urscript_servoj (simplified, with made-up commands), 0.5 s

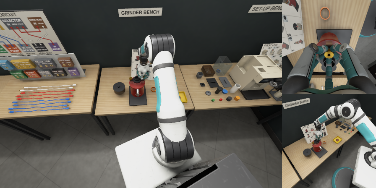R joints 15 52 80 0 48 -121, 669 -162 227, 0 0 -100, -28 96 0, 20, tips 0 -17 146, 17 -5 146, 10 15 146, -11 15 146, -17 -6 146. Torso joints 831. Base. Camera 10 156 1007, 52 -24 -82, -41 -91 0
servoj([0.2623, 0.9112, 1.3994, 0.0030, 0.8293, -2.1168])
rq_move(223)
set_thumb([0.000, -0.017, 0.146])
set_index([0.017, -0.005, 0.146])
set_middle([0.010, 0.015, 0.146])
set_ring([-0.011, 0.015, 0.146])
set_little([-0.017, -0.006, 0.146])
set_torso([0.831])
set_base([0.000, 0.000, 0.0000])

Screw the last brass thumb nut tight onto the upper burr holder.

servoj([0.2608, 0.9217, 1.4006, -0.0007, 0.8128, -2.8035])
rq_move(247)
set_thumb([0.000, -0.007, 0.141])
set_index([0.005, 0.000, 0.139])
set_middle([0.002, 0.003, 0.138])
set_ring([-0.002, 0.001, 0.137])
set_little([-0.004, -0.002, 0.139])
set_base([0.000, 0.000, -0.0001])
